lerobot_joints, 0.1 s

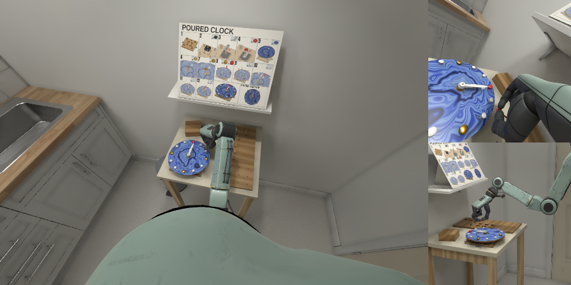R joints 25 18 99 24 -86 -38, 638 -151 85, 4 -2 -100, 95 30 4, 0, tips 22 42 128, 25 67 131, 8 54 76, -13 52 67. Torso joints 710. Base. Head -17 53. Camera 101 -22 822, 58 -18 -80, -30 -96 0
{"j1.pos": 24.8, "j2.pos": 17.7, "j3.pos": 99.5, "j4.pos": 24.0, "j5.pos": -85.7, "j6.pos": -37.8, "grip.pos": 0, "thumb_x.pos": 22.4, "thumb_y.pos": 42.3, "thumb_z.pos": 128.1, "index_x.pos": 24.6, "index_y.pos": 67.4, "index_z.pos": 130.6, "middle_x.pos": 8.4, "middle_y.pos": 53.9, "middle_z.pos": 75.7, "ring_x.pos": -13.4, "ring_y.pos": 51.7, "ring_z.pos": 67.3, "t1.pos": 709.5, "forward.pos": 0.0, "left.pos": 0.0, "turn_left.pos": 0.0, "pan.pos": -17.2, "tilt.pos": 52.7}

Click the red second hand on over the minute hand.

{"j1.pos": 23.0, "j2.pos": 18.7, "j3.pos": 97.8, "j4.pos": 31.0, "j5.pos": -90.7, "j6.pos": -48.7, "grip.pos": 0, "thumb_x.pos": 23.0, "thumb_y.pos": 47.8, "thumb_z.pos": 125.9, "index_x.pos": 25.6, "index_y.pos": 62.3, "index_z.pos": 128.1, "middle_x.pos": 8.4, "middle_y.pos": 53.6, "middle_z.pos": 75.8, "ring_x.pos": -13.4, "ring_y.pos": 51.9, "ring_z.pos": 67.0, "t1.pos": 709.5, "forward.pos": 0.1, "left.pos": 0.0, "turn_left.pos": 0.0, "pan.pos": -17.1, "tilt.pos": 52.7}
